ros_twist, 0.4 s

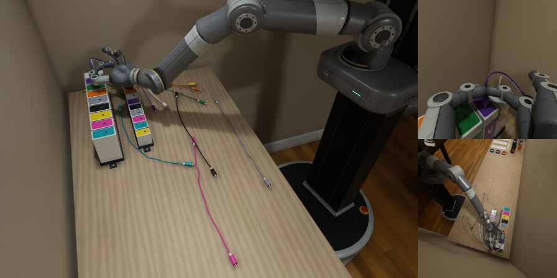R 793 -591 167, 63 -78 -6, -78 -63 3, 0, tips 0 -13 159, 30 95 176, 0 7 162, -30 95 176. Base. Camera 929 532 813, -35 -62 -70, -87 50 0

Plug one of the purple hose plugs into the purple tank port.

twist: {linear: {x: 0.007, y: -0.004, z: -0.013}, angular: {x: 0.00, y: 0.00, z: 0.00}}
gripper: {position: 0.000}
thumb: {thumb_x: 0.000, thumb_y: -0.012, thumb_z: 0.012}
index: {index_x: 0.000, index_y: -0.013, index_z: 0.004}
middle: {middle_x: 0.000, middle_y: 0.019, middle_z: 0.023}
ring: {ring_x: 0.000, ring_y: -0.012, ring_z: 0.005}
cmd_vel: {linear: {x: 0.000, y: 0.000}, angular: {z: 0.000}}
